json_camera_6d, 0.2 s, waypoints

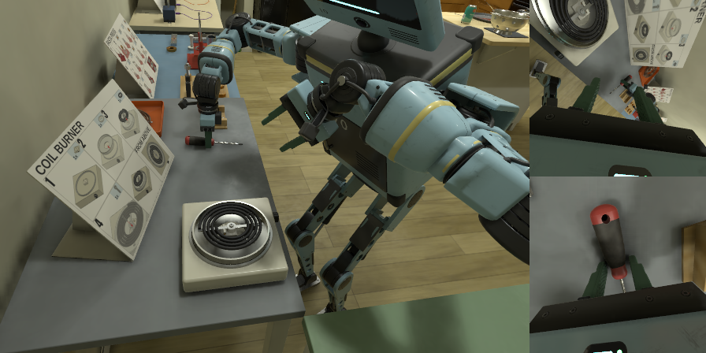R -200 -126 1163, -9 77 63, -8 -64 76, 38. L 26 -91 692, -61 30 73, -57 -81 -15, 58. Base. Camera 681, 8 -76 -64
{"right": {"position": [-0.200, -0.126, 1.163], "rotation": [-0.993, -0.013, -0.119, -0.084, -0.640, 0.764], "gripper": 0.038}, "left": {"position": [0.026, -0.091, 0.692], "rotation": [-0.545, 0.510, -0.666, -0.574, -0.806, -0.147], "gripper": 0.058}, "base": [0.000, 0.000, 0.000]}

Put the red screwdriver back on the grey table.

{"right": {"position": [-0.200, -0.126, 1.164], "rotation": [-0.993, -0.011, -0.119, -0.085, -0.640, 0.764], "gripper": 0.044}, "left": {"position": [0.026, -0.092, 0.692], "rotation": [-0.546, 0.508, -0.667, -0.572, -0.807, -0.146], "gripper": 0.058}, "base": [0.000, 0.000, 0.000]}
